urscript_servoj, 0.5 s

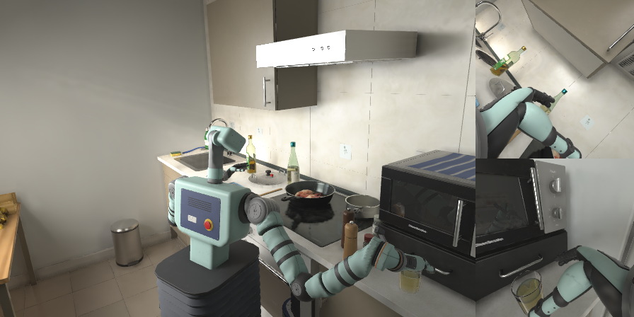R joints -14 44 98 92 104 -112 65, 137 -737 135, 73 21 -65, 28 -96 0, 81, tips 12 -11 103, 18 88 105, 4 89 106. L joints 18 36 6 129 53 -37 106, 511 209 216, 43 -89 16, -89 -44 -7, 81, tips 13 10 103, 18 -89 104, 3 -89 105. Torso joints 220. Base. Camera -864 -907 741, 74 63 -26, 63 -77 -5
servoj([-0.2445, 0.7668, 1.7157, 1.6057, 1.8228, -1.9582, 1.1393]) # right
rq_move(0) # right
set_thumb([0.012, -0.011, 0.103]) # right
set_index([0.018, 0.088, 0.105]) # right
set_middle([0.004, 0.089, 0.106]) # right
servoj([0.3122, 0.6347, 0.1053, 2.2534, 0.9290, -0.6373, 1.8495]) # left
rq_move(0) # left
set_thumb([0.013, 0.010, 0.103]) # left
set_index([0.018, -0.089, 0.104]) # left
set_middle([0.003, -0.089, 0.105]) # left
set_torso([0.220])
set_base([0.000, 0.000, 0.0000])

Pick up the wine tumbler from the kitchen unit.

servoj([-0.2140, 0.7600, 1.7157, 1.5434, 1.7950, -1.9408, 1.0597]) # right
set_thumb([0.012, -0.010, 0.104]) # right
set_index([0.018, 0.089, 0.105]) # right
set_middle([0.004, 0.089, 0.105]) # right
servoj([0.3126, 0.6345, 0.1056, 2.2537, 0.9289, -0.6379, 1.8503]) # left
set_base([0.000, 0.000, -0.0001])
